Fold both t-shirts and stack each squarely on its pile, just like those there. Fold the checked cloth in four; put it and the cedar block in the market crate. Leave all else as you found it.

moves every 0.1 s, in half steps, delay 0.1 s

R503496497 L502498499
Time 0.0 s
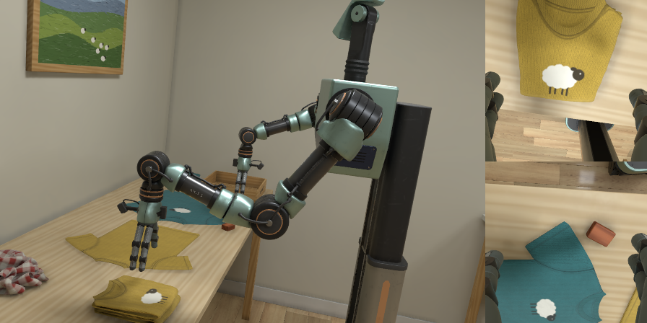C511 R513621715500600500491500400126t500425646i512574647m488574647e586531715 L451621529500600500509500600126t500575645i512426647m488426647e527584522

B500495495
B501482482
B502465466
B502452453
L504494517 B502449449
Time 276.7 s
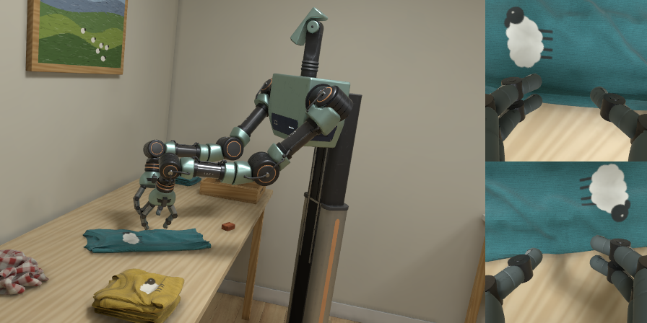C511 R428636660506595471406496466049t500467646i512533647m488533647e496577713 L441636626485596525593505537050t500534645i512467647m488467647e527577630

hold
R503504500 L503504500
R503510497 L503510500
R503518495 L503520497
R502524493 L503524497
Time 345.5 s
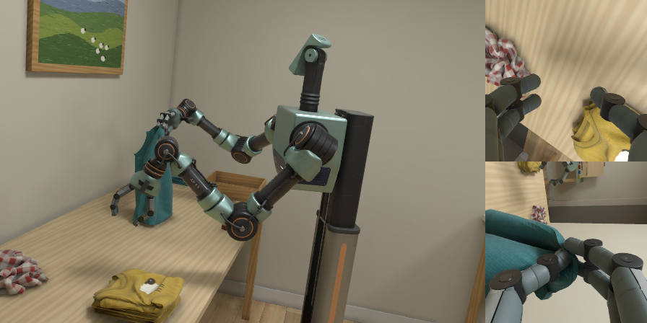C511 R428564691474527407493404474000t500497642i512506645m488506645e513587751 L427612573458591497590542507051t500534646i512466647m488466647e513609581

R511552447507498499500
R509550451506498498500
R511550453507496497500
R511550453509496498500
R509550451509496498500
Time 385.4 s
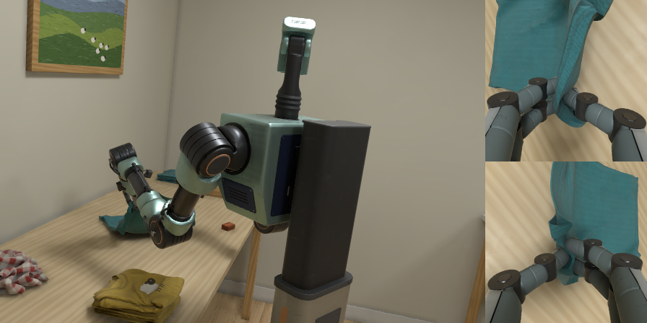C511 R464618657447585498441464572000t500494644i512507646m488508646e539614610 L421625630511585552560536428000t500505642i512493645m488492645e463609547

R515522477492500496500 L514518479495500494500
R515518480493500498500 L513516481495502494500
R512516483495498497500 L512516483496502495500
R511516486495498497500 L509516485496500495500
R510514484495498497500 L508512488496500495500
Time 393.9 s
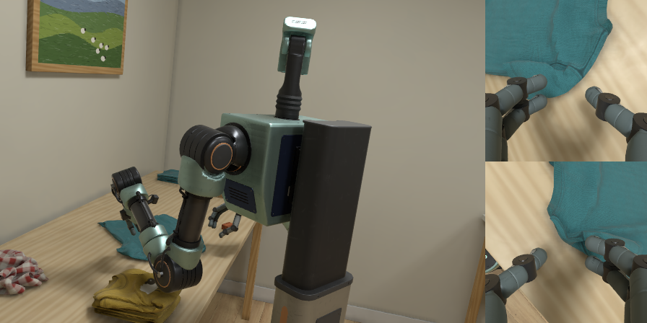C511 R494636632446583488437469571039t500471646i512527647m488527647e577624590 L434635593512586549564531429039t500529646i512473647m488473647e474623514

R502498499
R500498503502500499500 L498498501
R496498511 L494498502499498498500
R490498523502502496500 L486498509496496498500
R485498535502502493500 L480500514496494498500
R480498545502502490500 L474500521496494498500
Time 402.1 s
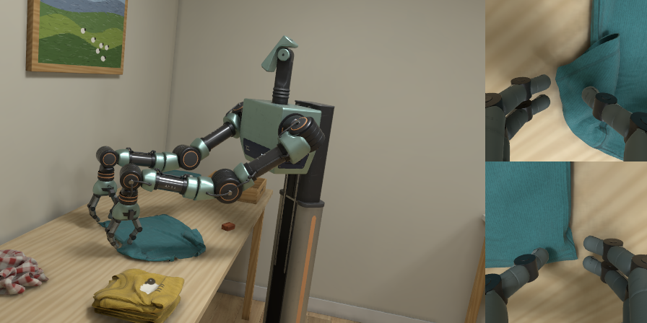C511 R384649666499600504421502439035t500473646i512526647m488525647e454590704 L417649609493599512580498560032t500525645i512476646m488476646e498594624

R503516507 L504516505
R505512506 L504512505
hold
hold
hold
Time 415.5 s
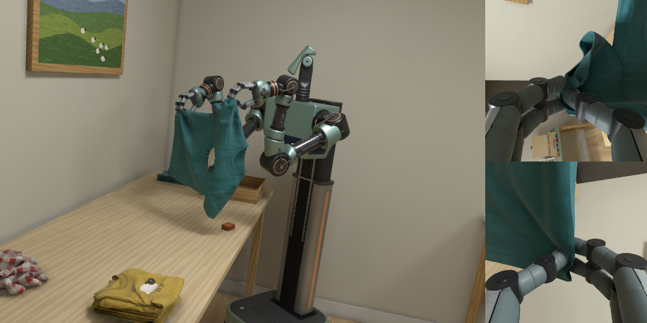C511 R442545720452550428466414462000t500494642i512509645m488508645e494590771 L494523671414530460524595521000t500505643i512493645m488493645e544584704

hold
hold
hold
hold
hold
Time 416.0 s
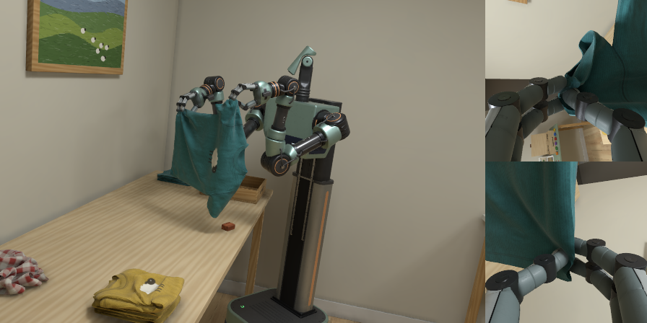C511 R443545720453551428466414461000t500494642i512509645m488508645e495590773 L495524670414531459524595521000t500505643i512493645m488493645e545584706

hold
hold
hold
hold
hold
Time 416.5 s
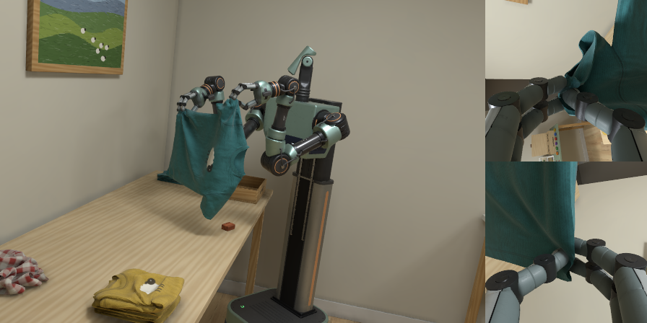C511 R443545720453551428467414461000t500494642i512509645m488508645e495590773 L495524671414530459523595521000t500505643i512493645m488493645e545584706

hold
hold
hold
hold
hold
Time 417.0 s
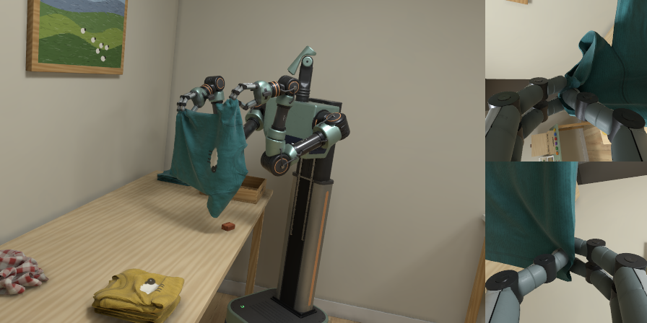C511 R443545720453551428467414461000t500494642i512509645m488508645e495590773 L495524671414530459523595521000t500505643i512493645m488493645e545584706

hold
hold
hold
hold
hold
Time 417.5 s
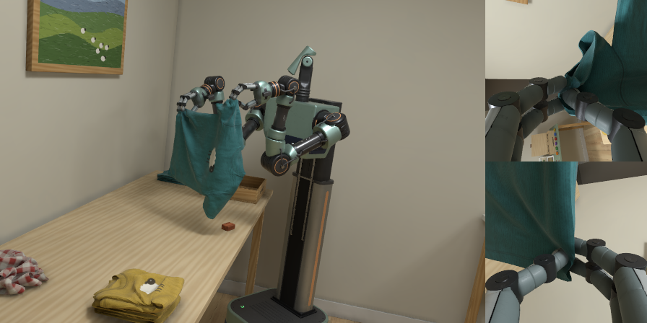C511 R443545720453551428467414461000t500494642i512509645m488508645e495590773 L495524671414530459523595521000t500505643i512493645m488493645e545584706

hold
hold
hold
hold
hold
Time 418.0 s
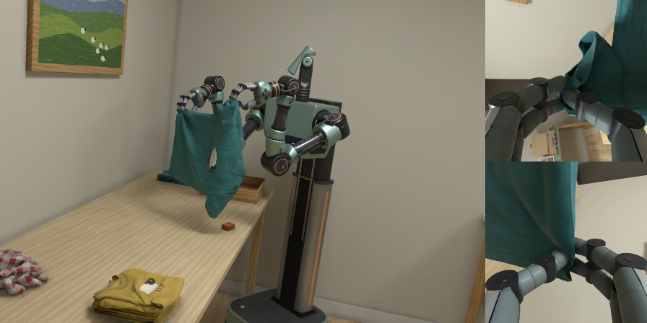C511 R443545720453551428467414461000t500494642i512509645m488508645e495590773 L495524671414530459523595521000t500505643i512493645m488493645e545584706

hold
hold
hold
hold
hold
hold
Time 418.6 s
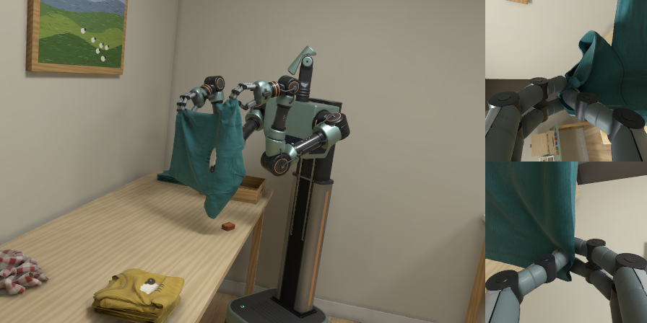C511 R443545720453551428467414461000t500494642i512509645m488508645e495590773 L495524671414530459523595521000t500505643i512493645m488493645e545584706

hold
hold
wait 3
R501502502502500499500 L501502502
R500506500 L500506500500500497500
R497512497503500497500 L499512498503500495500
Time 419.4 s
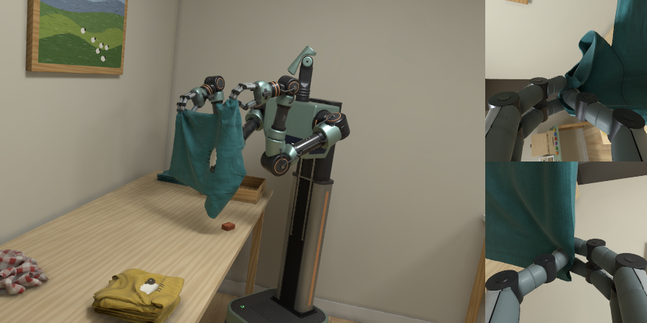C511 R443546720453552428466414461000t500494642i512509645m488508645e495590773 L495524671414531459524595521000t500505643i512493645m488493645e545585706

R496518495505500496500 L496516495503498495500
R495520494506502495500 L495522494505498493500
R494524492508502494500 L492524494505500491500
R491526489509502492500 L491528489507498489500
R489530486509502492500 L489530486506496488500
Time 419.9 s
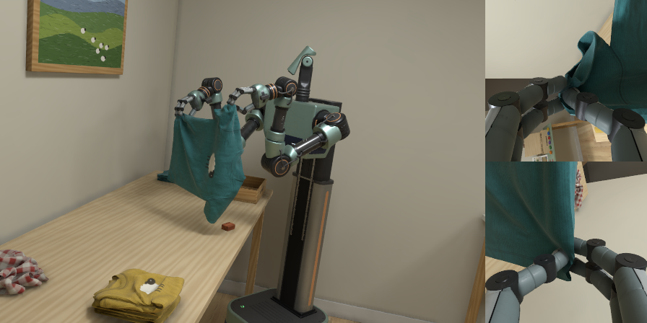C511 R441551718455557432462418457000t500494642i512509645m488508645e495591773 L493530669416538460530592525000t500505643i512493645m488493645e546586706

R483530483511502494500 L483532483507494487500
R481530480512502493500 L479530481509492485500
R478528476512504493500 L477528478510490484500
R477528475511504494500 L474526475510488484500
R476528471509504495500 L474524472510488484500
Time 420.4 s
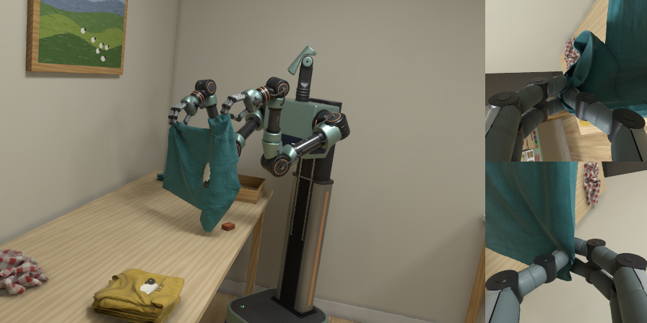C511 R437559713457566438456425450000t500494642i512509645m488508645e495589772 L489538664424550459539586533000t500505643i512493645m488493645e545585707

R473526470507506497500 L474524472509488485500
R473526470506506498500 L474526472510490487500
R476526473506504498500 L474526472510492490500t500494497
R476528473504502499500 L474526472510494490500
R476528473503502500500 L476528473508496491500
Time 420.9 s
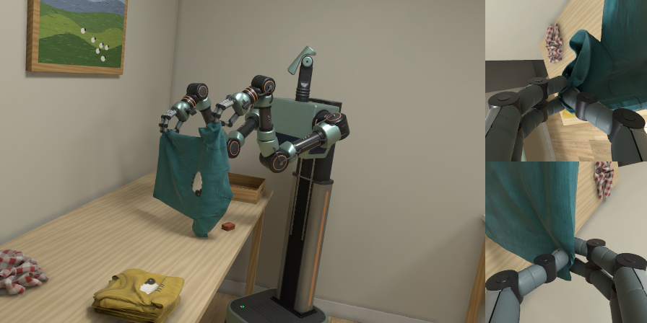C511 R429567706457572445451431447000t500494642i512509645m488508645e493586770 L481546656435563457546577545000t500505643i512493645m488493645e543581705

R476530473 L476526473508500494500
R476530473498502501500 L474530472510502497500
R476530473 L476530473510504500500
R476530473 L477530472508506501500
R477528475497500503500 L477528472508508501500
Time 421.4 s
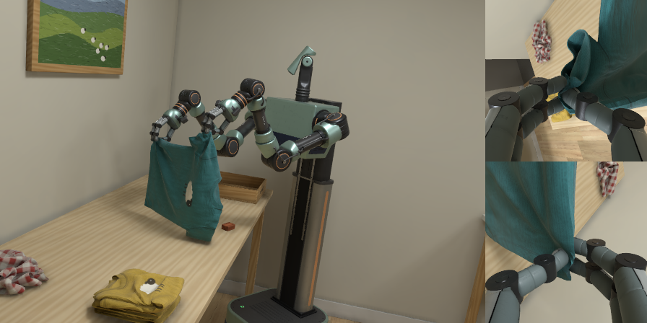C511 R422576697456572447450431447000t500494642i512509645m488508645e491585771 L474555648439570464550570551000t500505643i512493645m488493645e546578698

R477530475 L477530472508510501500
R477532475495500504500 L477530475508510501500
R477532475 L476530473510510502500
R475532476495500504500 L477530472510510502500
R475530476 L477532472508510504500
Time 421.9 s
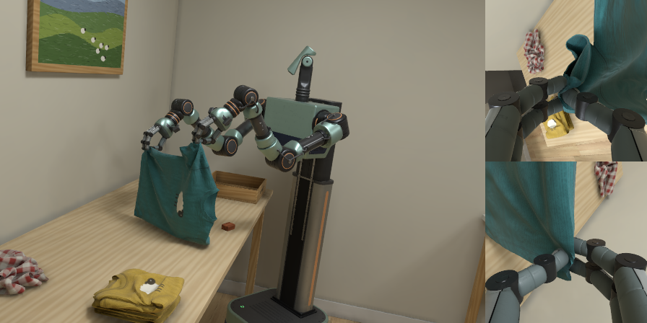C511 R416584691455570445452429449000t500494642i512509645m488508645e490584771 L468563642437573474554566553000t500505643i512493645m488493645e548577692

R478532476496500501500 L479532474508510504500t500492496i500509496m500507497
R478530476494500502500 L478530476510510502500t500494497i500507497m500505498
R477532478495498504500 L480530475510510502500t500493497m500506498
R480530478495498504500 L478530476508510504500t500490496i500509496m500508497
R481530480 L481530477508510504500t500488494i500511495m500510496
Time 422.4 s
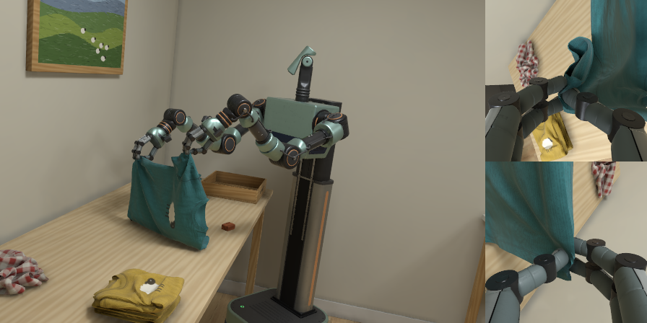C511 R408594683454567442454426451000t500494642i512509645m488508645e487581772 L460573634433573487558562553000t500505643i512493645m488493645e551571685

R482528481497500503500 L482526478508510504500t500490495i500510495m500509496
R482522484497500503500 L485522481507508502500t500488493i500512494m500511495
R487520487497500503500 L487520484506506501500t500485492i500514493m500513494
R490514490497500503500 L488516489504506502500t500491496i500510496m500509497
R492514494 L491512492504504502500t500494497i500507497m500506498
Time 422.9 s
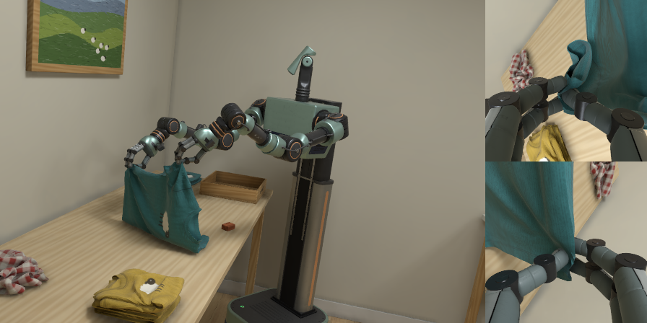C511 R403601678453565440455424453000t500494642i512509645m488508645e485577771 L455579628431573497561559553000t500504643i512493646m488494645e551562681

R493510495 L495510494
R497506497498500501500 L497506497501502502500t500493497i500508497
hold
hold
R503496503
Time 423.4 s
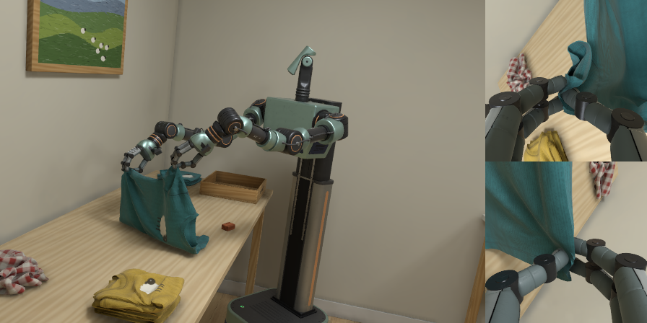C511 R402603676452564440456423453000t500494642i512509645m488508645e484574770 L454582626431572500561559553000t500505643i512493646m488493645e551558680

hold
L504498505
Lm500507497
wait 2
L505496506
hold
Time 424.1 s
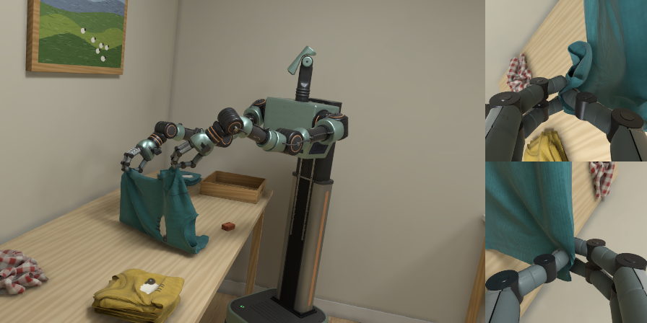C511 R402603676452564440456423454000t500494642i512509645m488508645e483574770 L454582627431572500561559553000t500505643i512493646m488493645e551558681

hold
hold
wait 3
R504498505
R505498506 L505498506 B501500500
L506498508 B502501499
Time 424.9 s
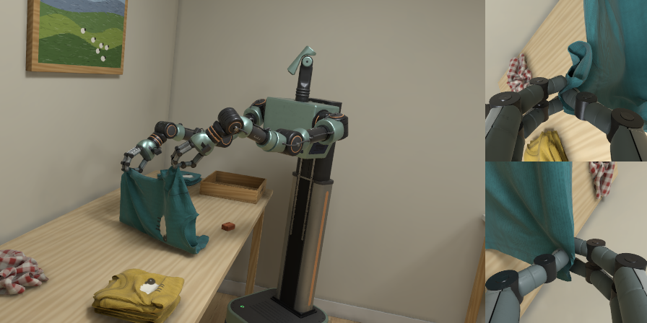C511 R402603676452564440456423453000t500495642i512509645m488508645e484575770 L454582627430572500561559553000t500505643i512493646m488493645e551559681

R505496506500498500500 L506498508 B502502499
R506498508 L506496508 B503502499
R509498511 L510498510 B504503499
R510498512 L511498514 B506503498
R510498512 L511498514 B506504498
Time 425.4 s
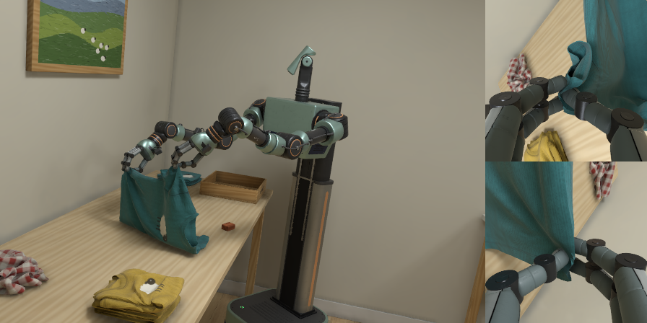C511 R402603677453564440456423453000t500495642i512509645m488508645e484578770 L454582627431572500561559552000t500505643i512493646m488493645e551563679

R512498511 L513498513500498500500 B507504498
R513496513500498500500 L515498516 B508505497
R514496514 L517496517 B509505497
R513498516 L515498519 B509506497
R514498517500498500500 L516498520500498500500 B510507496
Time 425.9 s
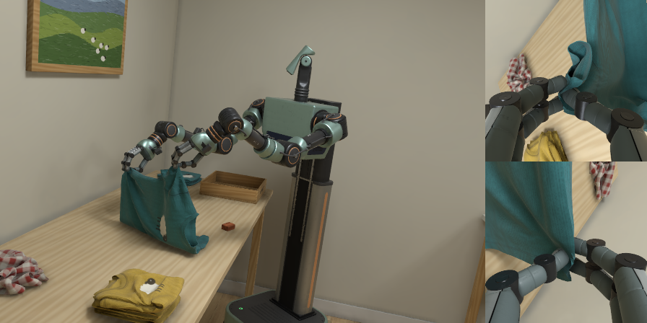C511 R402603677453564440456423453000t500495642i512509645m488508645e484583768 L454582627431572500561559552000t500505643i512493646m488493645e550571676

R517498517 L519498520 B511507496
R517498517 L519498520 B511507496
R518498519500498500500 L520498522 B512507496
R516498520 L520496525500498500500 B513508495
R516498520 L522498524 B513508496
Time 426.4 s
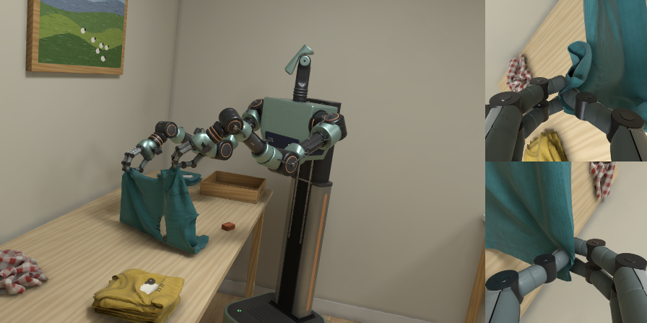C511 R402603677453564440456423453000t500495642i512509645m488508645e485589765 L454581627430572500561559552000t500505643i512493646m488493645e548578672

R516498520500498500500 L522500524502498499500 B513508495
R522498521 L523498525 B514508495
R520496522 L523496528500498500500 B514509495
R520498522500498500500 L523498528 B515510495
R520498522 L524498527 B515509495
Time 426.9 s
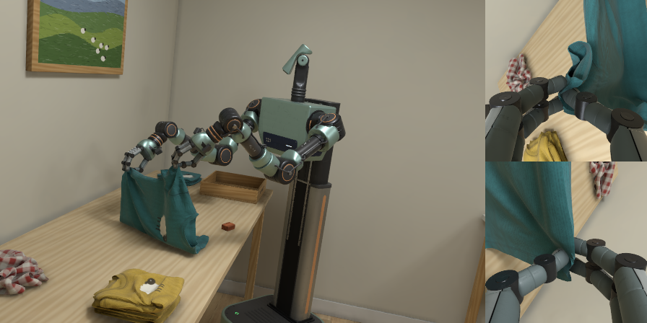C511 R402603677452564440456423454000t500495642i512509645m488508645e486594762 L454582628431572500561559553000t500505643i512493646m488493645e546584669

R522498524500498500500 L526496525500498500500 B515509495
R520500522500498500500 L524500527 B515509495
R520496525500496500500 L524496529500498500500 B516510494
R522498524 L526498528 B516510494
R520500522500498500500 L523500525500498500500 B515510495
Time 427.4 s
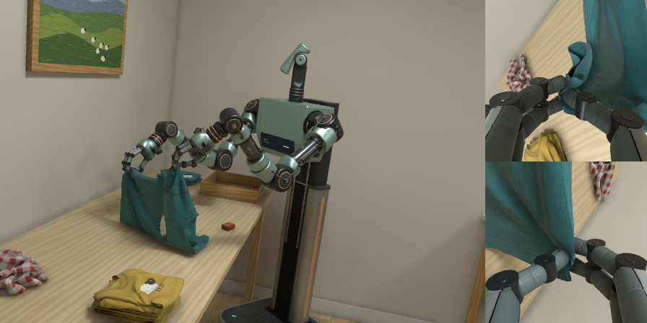C511 R402603677453564440456423453000t500495642i512509645m488508645e486601757 L454582628431572500561559552000t500505643i512493646m488493645e543592663

R522498524 L524498527500498500500 B515510495
R522496524500498500500 L526496528 B515509495
R520498522500498500500 L524498527500498500500 B515509495
R519500523500498500500 L523500525 B515509495
R518498522500498500500 L523498525502498499500 B515509495
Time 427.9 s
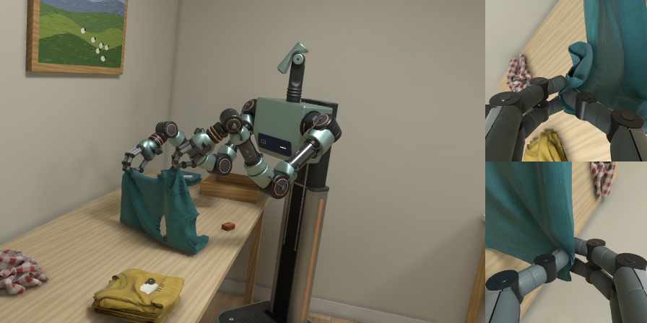C511 R402603677452564440456423454000t500495642i512509645m488508645e486605753 L454582628430572500561559552000t500505643i512493646m488493645e540597659

R519498520500498500500 L523498525502498499500 B514508495
R519496520500498500500 L523496525 B513509495
R519498520500498500500 L522496524500498500500 B513508495
R519496520500498500500 L522496524 B513508495
R517498517500498500500 L520498522 B512507496
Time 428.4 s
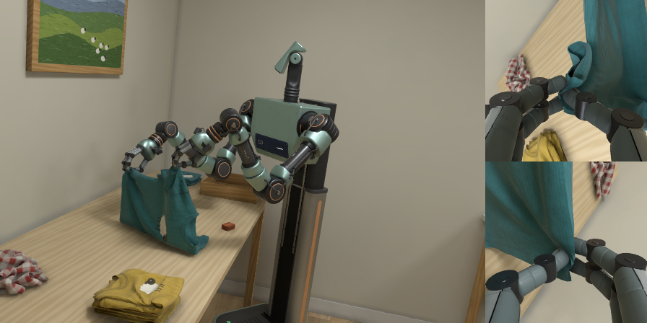C511 R402603677452564440456423453000t500495642i512509645m488508645e486608750 L454581628431572501561559553000t500505643i512493646m488493645e536601655

R514500517 L518500522 B511508496
R515498516500498500500 L518498519500498500500 B511507496
R515496516 L518498519 B511507496
R514498514500498500500 L517498517 B510506497
R511498514 L514498517 B509505497
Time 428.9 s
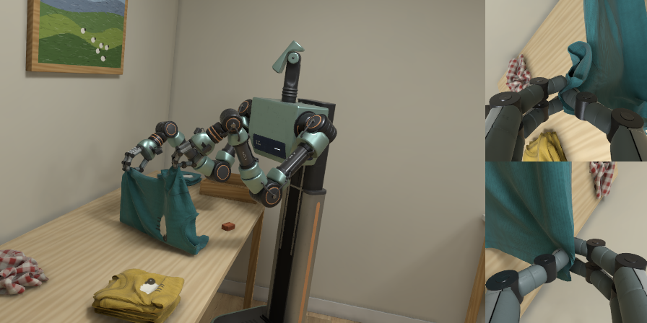C511 R402603677452564440456423453000t500495642i512509645m488508645e486611747 L454582628431572501562559553000t500505643i512493646m488493645e534604653

R511498514 L511498514500498500500 B508504497
R510498512 L511498514 B507504498
R510498512 L511498514 B506504498
R509496508500498500500 L510498510 B505504498
R508498506 L509496508 B504503498
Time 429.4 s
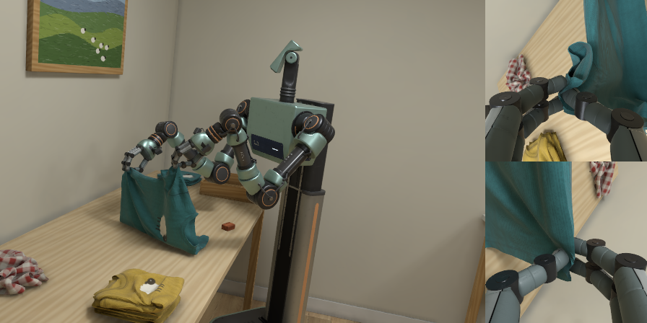C511 R402603678452564440456423453000t500495642i512509645m488508645e485612746 L454582628431572501562559553000t500505643i512493646m488493645e532605653

R507498505 L508496506 B504503499
R507498505 L505498506
L504498505 B502501499
R503498503 L504498505
hold
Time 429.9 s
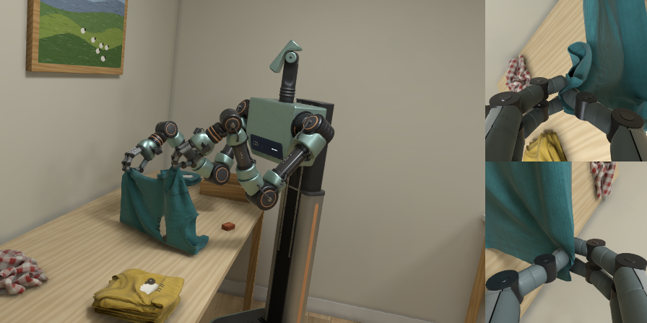C511 R402603677452564440456424453000t500495642i512509645m488508645e485613745 L454582628431572501562559552000t500505643i512493646m488493645e531605652

hold
hold
hold
hold
hold
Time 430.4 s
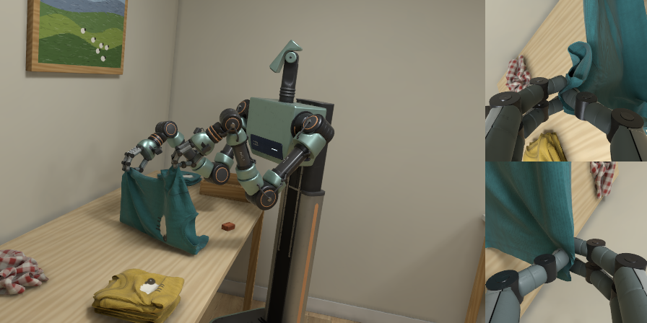C511 R402603677452564440456424453000t500495642i512509645m488508645e485613745 L454582628431572501562559552000t500505643i512493646m488493645e531605653

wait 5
R499502498 L499502498499498498500
R495508494502500499500 L495506494499496498500
R490514488503498497500 L491512489499494496500
R486518480505498496500 L487518484498492491500
R483524475505498496500 L482526478497490490500
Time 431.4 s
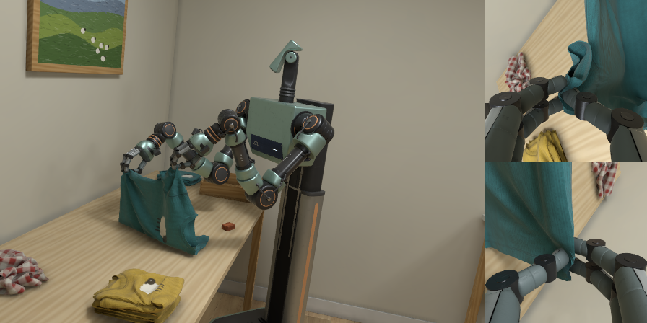C511 R400606676454566441455425452000t500495642i512509645m488508645e483611744 L452584626432574499562557554000t500505643i512493646m488493645e529605654

R477528472506498495500 L480528475497488490500
R476532471506498495500 L479532474496486488500
R475532469507498497500 L476532471496486488500
R476534471507498497500 L476534471496486488500
R476532471506498495500 L477532472496486488500t500490495i500510495m500509496
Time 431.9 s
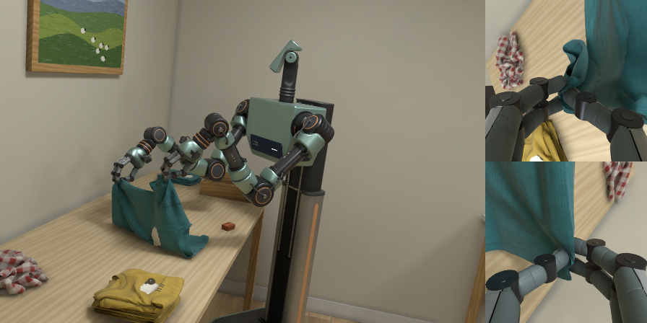C511 R394614668458571444453430447000t500495642i512509645m488508645e478606740 L446592619441580489561553559000t500505643i512493646m488493645e526603656

R478532469505498496500 L477534472496486488500t500493496i500508496m500507497
R476530471503498497500 L476534471495488491500t500491496i500509496m500508497
R479532471 L477536472494488492500t500493497i500508497m500507498
R477532472500498500500 L479534471492490494500
R479532471500498503500 L477534472492490494500t500491496i500509496m500508497
